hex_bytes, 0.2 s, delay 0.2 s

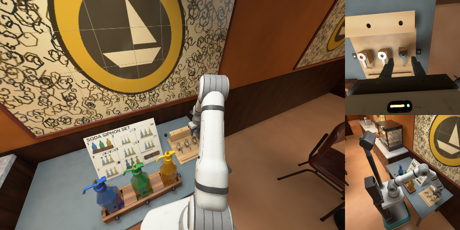R 170 733 642, 0 100 1, 90 0 44, 46. Base. Camera 1578, 0 65 76, 100 0 0

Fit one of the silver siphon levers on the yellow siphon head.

80180881D80080080095A800800800
